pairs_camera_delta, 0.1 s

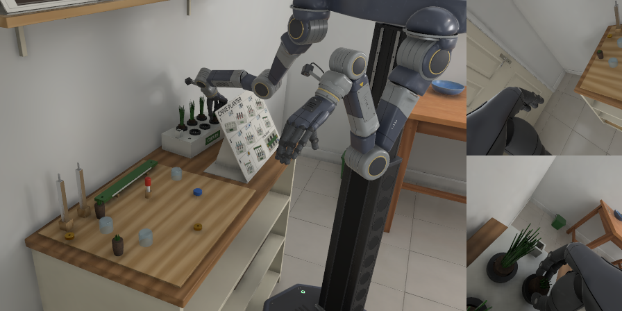R -88 -184 1986, -5 89 45, 49 -37 79, 24, tips 15 25 124, 24 64 125, 6 66 125, -10 42 59, -22 41 53. L 159 -12 1051, -5 89 45, 81 -23 54, 96, tips 15 12 123, 21 -106 124, 4 -106 125, -13 -107 122, -28 -104 102. Base. Camera 835, 5 -89 -45

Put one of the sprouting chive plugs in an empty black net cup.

R: position x=+0 y=+6 z=+3 rotation rx=+0.1 ry=-0.1 rz=+0.1 grip=-15 thumb thumb_x=+0 thumb_y=+7 thumb_z=-2 index index_x=-1 index_y=-3 index_z=-1 middle middle_x=+0 middle_y=-4 middle_z=-2 little little_x=+0 little_y=+0 little_z=+0 | L: position x=+0 y=+0 z=+0 rotation rx=+0.1 ry=+0.0 rz=+0.0 | base forward=+0 left=+0 turn_left=+0.0
